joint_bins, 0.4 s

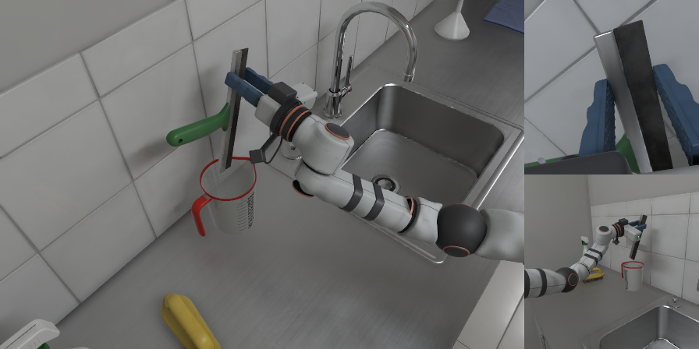R joints 63 26 48 -57 -30 82, 648 -530 371, 68 -71 17, -64 -69 -34, 37. Torso joints 789. Camera 631 99 833, -2 -66 -75, -100 8 -4

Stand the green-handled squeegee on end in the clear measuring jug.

116 130 126 108 131 156 0 128
